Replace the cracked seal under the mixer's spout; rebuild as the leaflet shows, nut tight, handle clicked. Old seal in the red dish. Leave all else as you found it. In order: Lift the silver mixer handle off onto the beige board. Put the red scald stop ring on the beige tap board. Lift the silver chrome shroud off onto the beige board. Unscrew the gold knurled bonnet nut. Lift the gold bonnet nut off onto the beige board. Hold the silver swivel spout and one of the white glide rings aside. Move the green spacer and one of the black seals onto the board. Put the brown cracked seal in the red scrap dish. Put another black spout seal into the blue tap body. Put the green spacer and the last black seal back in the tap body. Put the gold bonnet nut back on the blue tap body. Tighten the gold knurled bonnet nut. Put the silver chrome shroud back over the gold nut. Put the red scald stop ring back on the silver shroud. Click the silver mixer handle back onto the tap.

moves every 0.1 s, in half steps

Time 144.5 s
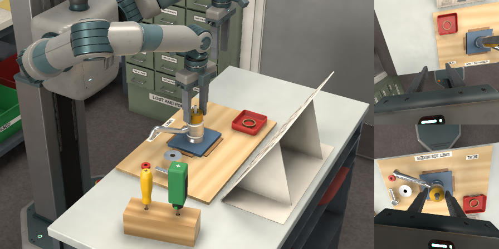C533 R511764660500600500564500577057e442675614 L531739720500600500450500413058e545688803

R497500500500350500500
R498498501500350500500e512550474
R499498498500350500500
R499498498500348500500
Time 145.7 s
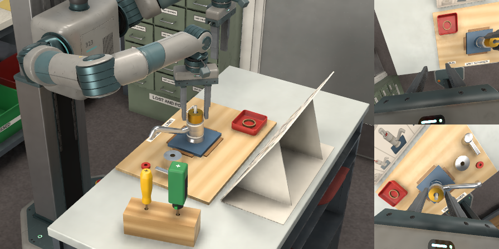C533 R511764660500600500403500476057e446696605 L531739720500600500450500413058e545688803

R498498501500350500500
R498498501500350500500e512534495
R497500500498350501500
R497498500499348498500
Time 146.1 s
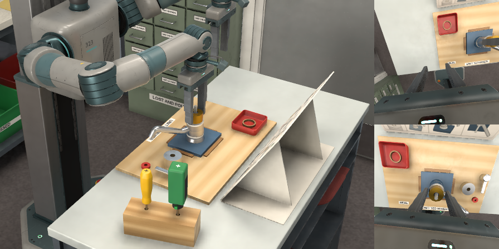C533 R511764660500600500452500412057e447701604 L531739720500600500450500413058e545688803

R497500500499348498500e510534497
R498498501500348500500
R497498500498366501500
R498498501498410501500
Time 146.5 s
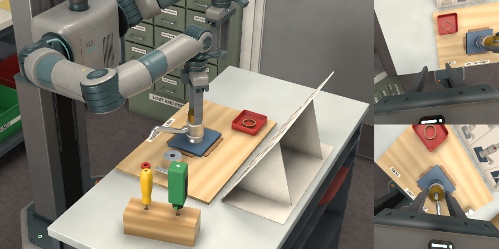C533 R511764660500600500529500404057e448706603 L531739720500600500450500413058e545688803

R497498503500452500500
hold
R497498500500494500460
R497498500500500500460
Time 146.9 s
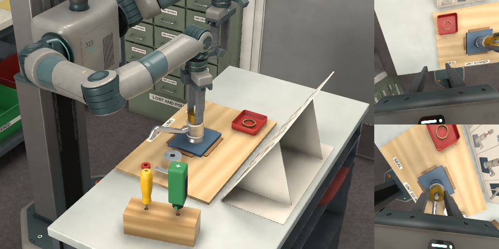C533 R511764660500600500542500409046e449707603 L531739720500600500450500413058e545688803

R497498500500500500460
R497498500500500500490
R497498500500518500490e500492503
R497498500500560500490
R497498500500604500500
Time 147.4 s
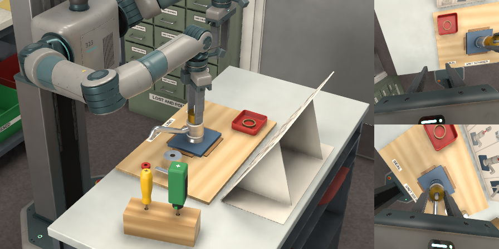C533 R511764660500600500533500406046e448706603 L531739720500600500450500413058e545688803

R497498500500634500500e495474504
R497498500500646500500
R497498500500650500500
R499500498500650500500e495472507
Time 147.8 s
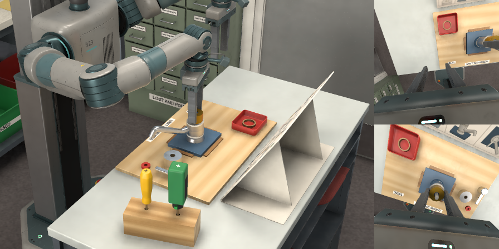C533 R511764660500600500459500409046e447702604 L531739721500600500450500413058e545688803

R499498498500652500500
R497498497500652500500
R497498497500652500500e492464509
R497500497500652500500
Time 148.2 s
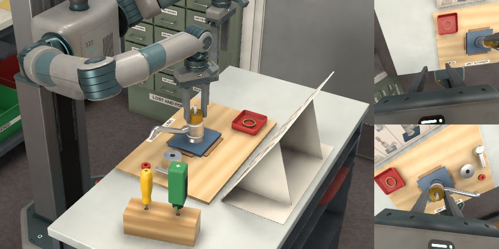C533 R511764660500600500405500469046e446697605 L531739721500600500450500413058e545688803

R496500498500652500500
R496500498500652500500
R495500497500652500500e493464514
R495500497500650500500
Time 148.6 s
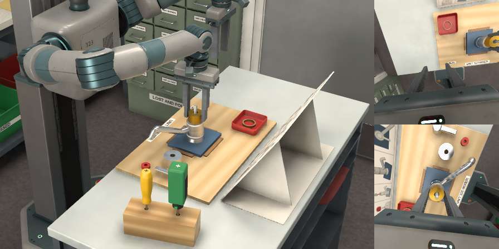C533 R511764660500600500413500550046e445691606 L531739721500600500450500413058e545688803

R495500497500650500500
R493500498500652500500e494460518
R493500498500652500500
R493500498500652500500
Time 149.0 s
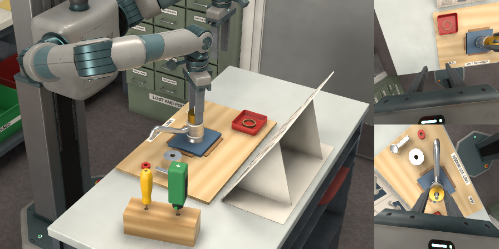C533 R511764660500600500478500598046e444684609 L531739720500600500450500413058e545688803

R493500498500652500500e495456525
R492500499500652500500
R493500501500652500500
R493500501500652500500
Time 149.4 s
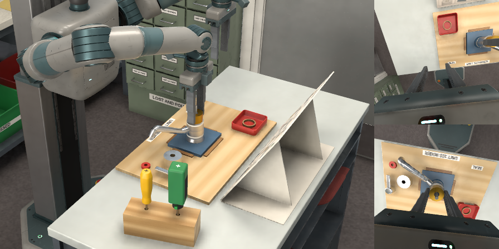C533 R511764660500600500549500587046e442677613 L531739720500600500450500413058e545688803

R493500501501650502500e497452537
R493498501500634500514
R494498502500592500511
hold
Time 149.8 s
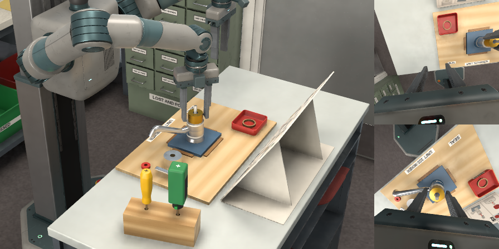C533 R511764660500600500598500521057e441669618 L531739720500600500450500413058e545688803

hold
R499500498500488500500
R499500498500440500500
R497500500500396500500
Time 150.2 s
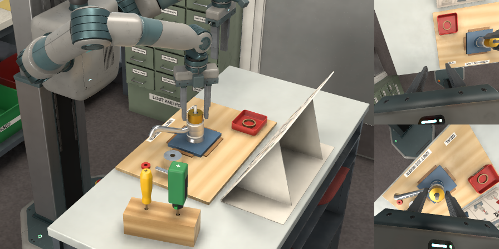C533 R511764660500600499597500522057e441670618 L531739720500600500450500413058e545688803

R497498500500366500500
R497498500500354500500
R497498500500352500500e511552470
R497500500500350500500
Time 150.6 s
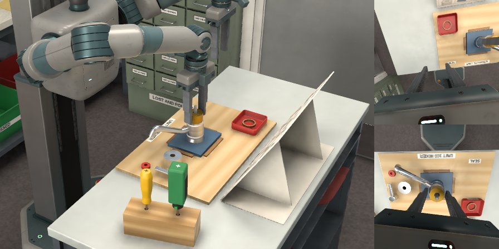C533 R511764660500600500555500583057e442678613 L531739720500600500450500413058e545688803

R497500500500350500500
R498498501500348500500e512548477
R499498498500348500500
R498498501500348500500
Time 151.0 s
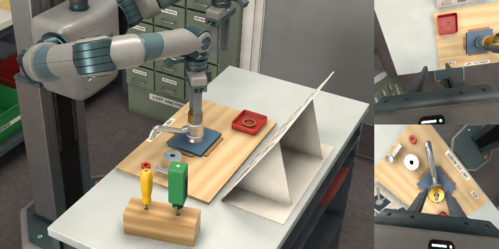C533 R511764660500600500475500597057e444685609 L531739720500600500450500413058e545688803

R498500501500350500500e511544485
R498498501500350500500
R497498500500350500500
R497498500500350500500e512540490
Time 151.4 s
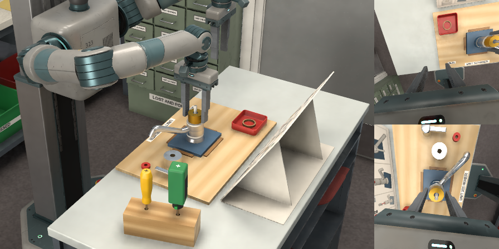C533 R511764660500600500412500547057e445692606 L531739720500600500450500413058e545688803

R497500500500348500500
R497500500498348501500
R498498501500348500500e515536496
R498498501500350500500
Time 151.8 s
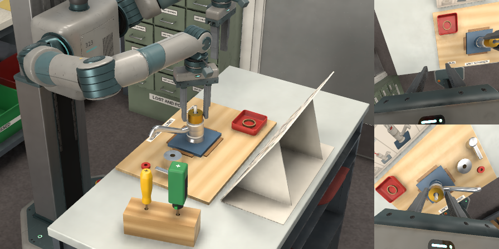C533 R511764660500600500406500466057e446698604 L531739720500600500450500413058e545688803

R498498501500350500500
R497500500500350500500e510530497
R497498500499348498500
R497498500499348498500
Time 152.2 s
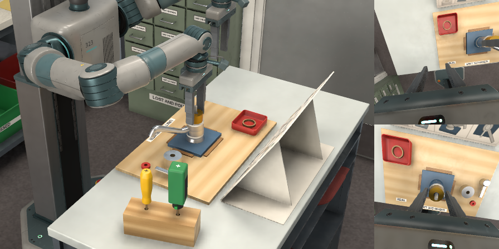C533 R511764660500600500462500408057e447702603 L531739720500600500450500413058e545688803

R498498501500348500500
R497500500498366501500
R498500501498410501500
R497500500500452500500
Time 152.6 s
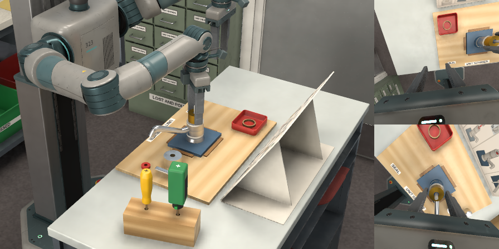C533 R511764660500600500534500406057e449707603 L531739720500600500450500413058e545688803

R498498501
hold
hold
hold
R497498500499500498460
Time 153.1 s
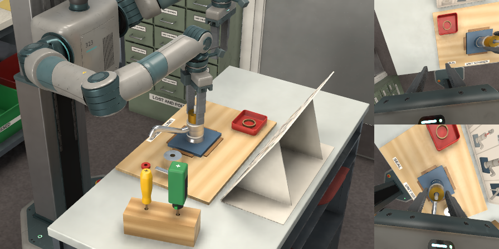C533 R511764660500600500542501409057e449708603 L531739720500600500450500413058e545688803

R497498500499500498460e498492501
R497498500499500498460e498492501
R497498500500500500490e501496502
R497498500500504500490
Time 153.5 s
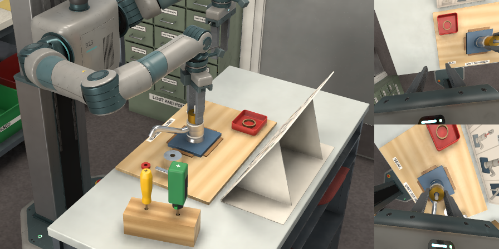C533 R511764660500600500542500409047e449707603 L531739720500600500450500413058e545688803

R497498500500538500490
R497498500500584500500
R497498500500622500500
R497498500500640500500e494472505
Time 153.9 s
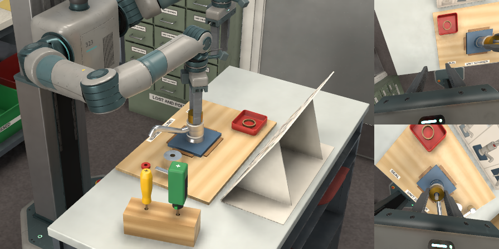C533 R511764660500600500509500400047e448706603 L531739720500600500450500413058e545688803

R497498500500648500500
R497498500500650500500
R497498500500652500500
R496498498500652500500e494468508
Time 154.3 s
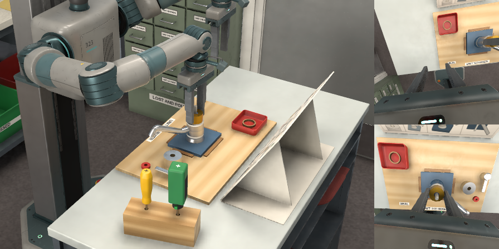C533 R511764660500600500433500426047e447701604 L531739721500600500450500413058e545688803

R496498498500652500500
R496498498500652500500
R496498498500652500500e495466510
R496498498500652500500
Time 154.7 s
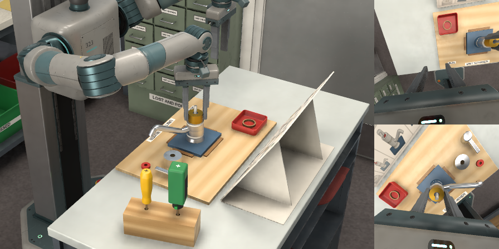C533 R511764660500600500400500500047e446695605 L531739721500600500450500413058e545688803

R496498498500652500500
R496498498500652500500e493462514
R495498497500650500500
R493498498500650500500
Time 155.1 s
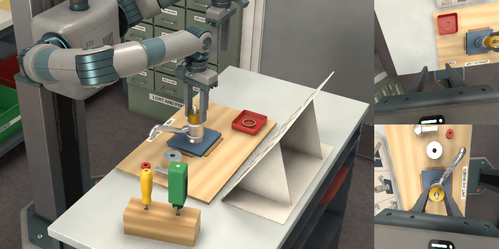C533 R511764660500600500425500567047e445689607 L531739720500600500450500413058e545688803

R493498498500652500500e493458519
R493498498500652500500
R494498500500652500500
R494498500500652500500
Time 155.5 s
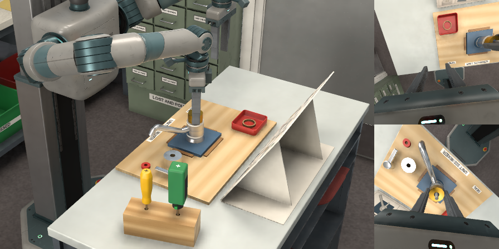C533 R511764660500600500510500600047e443682610 L531739721500600500450500413058e545688803

R494498500500652500500e495454528
R493498501500652500500
R493498501500652500500
R493498501500648500514
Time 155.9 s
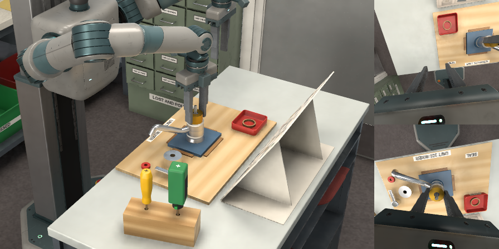C533 R511764660500600500580500559047e442675614 L531739720500600500450500413058e545688803

R493498501500614500510
hold
R500498500500530500500
R500500500500506500500
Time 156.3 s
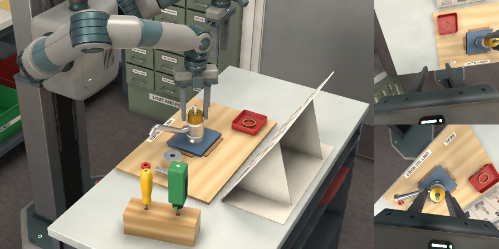C533 R510764660500600500599500515057e441670617 L531739721500600500450500413058e545688803

R500498500500466500500
R497498500500418500500e506526482
R497498500500378500500
R497500500500358500500
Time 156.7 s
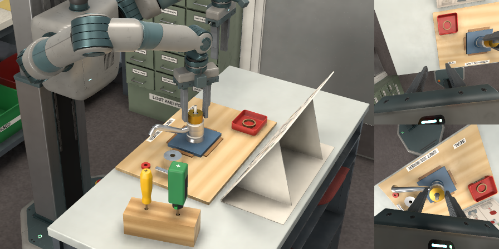C533 R511764660500600500589500546057e442673616 L531739720500600500450500413058e545688803

R497500500500352500500
R497500500500350500500e510550471
R498498501500350500500
R498498501500350500500
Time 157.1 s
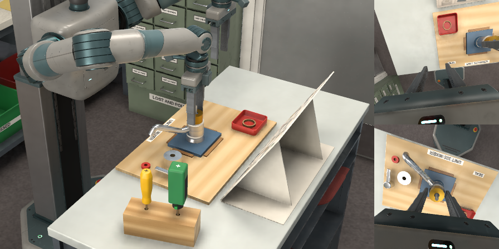C533 R511764660500600500537500593057e443681611 L531739720500600500450500413058e545688803

R497498500500348500500
R497498500500348500500e509546479
R497498500500348500500
R498498501500350500500
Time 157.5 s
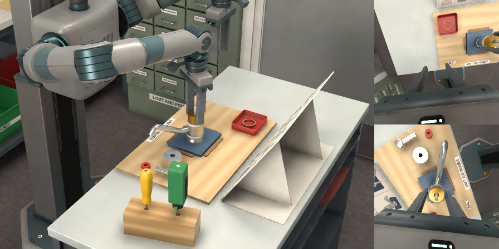C533 R511764660500600500456500590057e444688607 L531739720500600500450500413058e545688803

R498500501500350500500e510542487
R498500501501350502500
R499498498500348500500
R497498500500348500500e509534492
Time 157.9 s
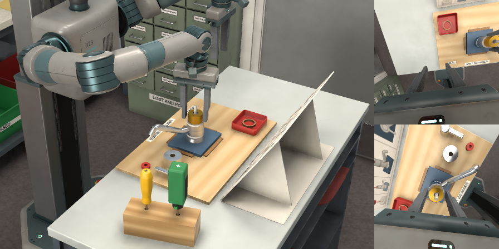C533 R511764660500600500402500518057e446695605 L531739720500600500450500413058e545688803

R497498500500348500500
R497498500498350501500
R498498501498350501500
R498500501500350500500e512536495
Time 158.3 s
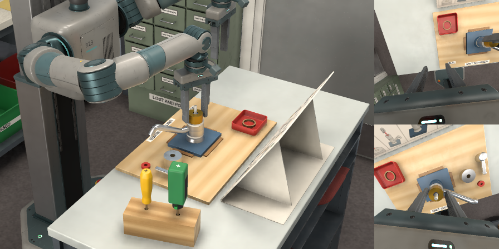C533 R511764660500600500421500439057e447700604 L531739720500600500450500413058e545688803

R498500501500348500500
R497500500500348500500
R497498500500348500500e507528496
R497498500500352500500
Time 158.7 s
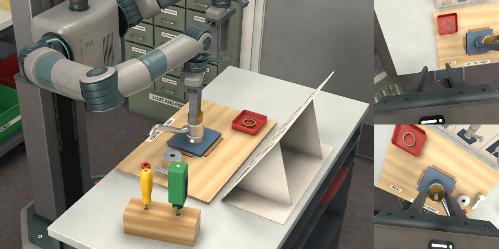C533 R511764660500600500482500402057e448705603 L531739720500600500450500413058e545688803

R498498501500386500500
hold
R498498501499470498500
R498498501499490498460
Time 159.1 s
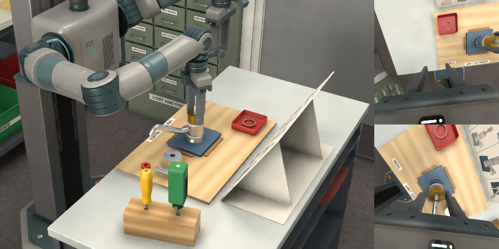C533 R511764660500600500540500409057e449707603 L531739720500600500450500413058e545688803

R497498500500498500460
R497498500500500500460
R497498500500500500490
R497498500500504500490
R497498500500538500490
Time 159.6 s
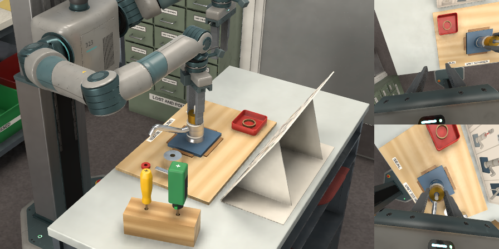C533 R511764660500600500541500409046e449707603 L531739720500600500450500413058e545688803

R497498500500582500500
R497498500500622500500e495476504
R497498500500640500500
R497498500500648500500
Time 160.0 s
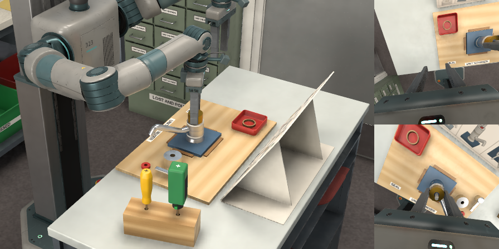C533 R511764660500600500479500402046e448704603 L531739721500600500450500413058e545688803

R497498500500650500500
R499498498500652500500e495470507
R499498498500652500500
R497498497500652500500
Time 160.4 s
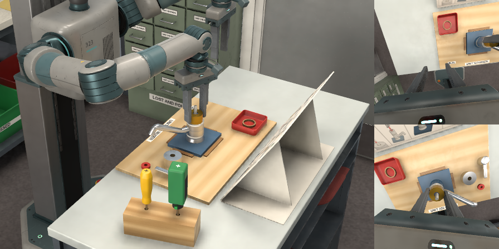C533 R511764660500600500414500450046e447700604 L531739721500600500450500413058e545688803

R497498497500652500500e494468508
R496498498500652500500
R496498498500652500500
R496498498500650500500e492464512
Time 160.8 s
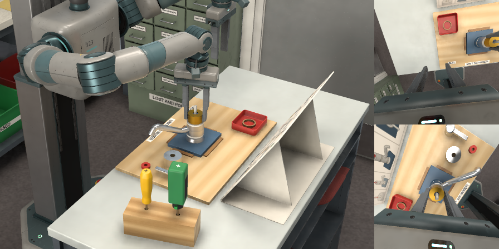C533 R511764660500600500405500530046e446695605 L531739721500600500450500413058e545688803

R495498497500650500500
R495498497500652500500
R495498497500652500500e492460515
R493498498500652500500
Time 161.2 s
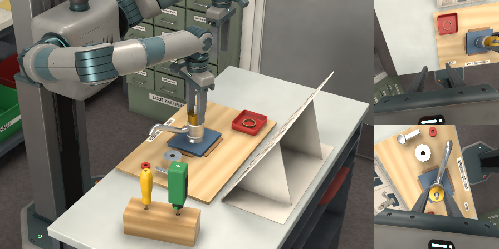C533 R511764660500600500458500591046e445689607 L531739721500600500450500413058e545688803

R493498498500648500500
R493498498500614500500
R494498500500568500500
hold
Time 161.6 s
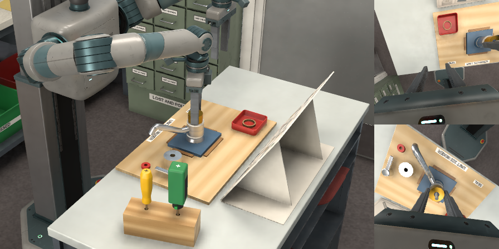C533 R511764660500600500514500599046e443683610 L531739721500600500450500413058e545688803

hold
hold
hold
R493498501500530500500
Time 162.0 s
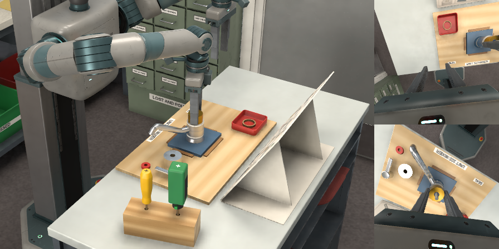C533 R511764660500600500519500598046e443683610 L531739720500600500450500413058e545688803

R493498501500562500500e499480511
R493498501500588500500
R493498501500596500500
R493498501500600500500
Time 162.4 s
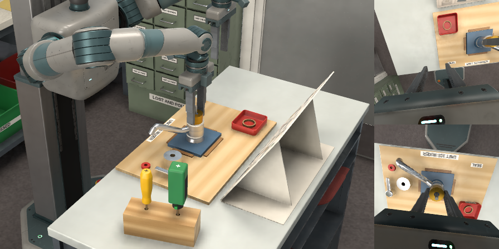C533 R511764660500600500560500580046e443679612 L531739720500600500450500413058e545688803

R493498501500600500500
R493498501500602500500e499468524
R493498501500602500500
R494498502500602500500
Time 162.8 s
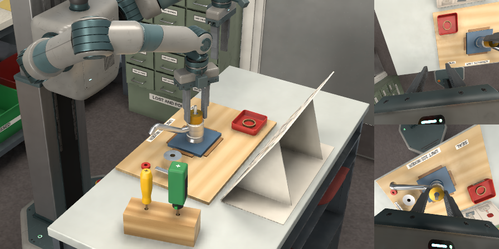C533 R511765660500600500593500537046e442674615 L531739720500600500450500413058e545688803

R494498502500598500500
R494498502500582500500
R496498501500562500500
R494498500500548500500
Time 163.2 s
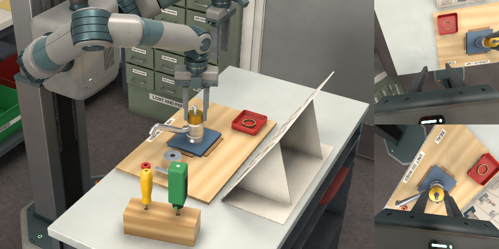C533 R511765660500600500600500495046e442670618 L531739720500600500450500413058e545688803

R497498500500490500500
hold
hold
hold
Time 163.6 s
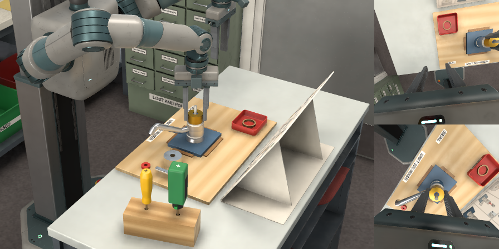C533 R511765660500600500600500500046e442670618 L531739720500600500450500413058e545688803

hold
R497498500500496500518
hold
hold
